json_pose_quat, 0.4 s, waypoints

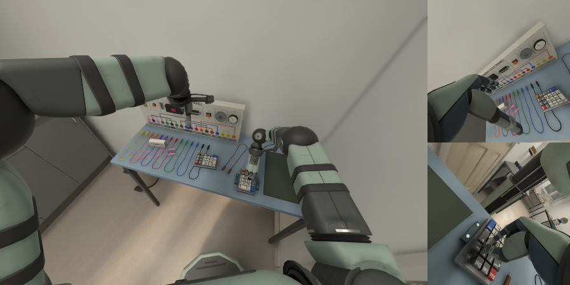R 470 -243 58, 0 1 -100, -89 45 0, 6, tips 13 25 104, 13 51 105, 5 37 58, -8 35 51. L 571 27 360, 0 0 -100, -100 0 0, 81, tips 13 10 103, 18 -89 104, 3 -89 105, -11 -90 102. Base. Camera 135 -11 685, 67 -9 -73, -13 -99 0
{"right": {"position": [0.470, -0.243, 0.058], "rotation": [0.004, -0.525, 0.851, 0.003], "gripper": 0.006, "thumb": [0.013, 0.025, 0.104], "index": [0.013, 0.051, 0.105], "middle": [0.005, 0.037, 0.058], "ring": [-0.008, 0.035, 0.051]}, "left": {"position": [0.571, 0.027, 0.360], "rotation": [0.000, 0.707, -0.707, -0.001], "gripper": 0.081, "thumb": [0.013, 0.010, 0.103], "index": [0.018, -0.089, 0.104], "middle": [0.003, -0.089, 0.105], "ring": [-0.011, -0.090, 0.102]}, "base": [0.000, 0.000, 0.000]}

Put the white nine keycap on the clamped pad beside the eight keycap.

{"right": {"position": [0.469, -0.239, 0.056], "rotation": [0.004, -0.542, 0.840, 0.003], "gripper": 0.000, "thumb": [0.013, 0.028, 0.103], "index": [0.014, 0.047, 0.104], "middle": [0.005, 0.036, 0.058], "ring": [-0.008, 0.034, 0.052]}, "left": {"position": [0.571, 0.026, 0.360]}}
